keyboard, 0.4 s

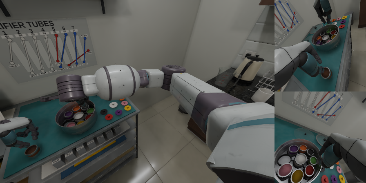R -294 426 433, -7 99 13, -24 -14 96, 3, tips 21 42 153, 24 75 155, 9 55 93. L -490 476 242, -1 100 -4, -19 -4 -98, 4, tips 21 -40 153, 24 -76 155, 8 -54 93. Base. Camera 1420, 0 62 78, 100 0 0

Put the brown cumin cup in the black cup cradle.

R> d91 r7 w13 k5 e6 l2 L> f8
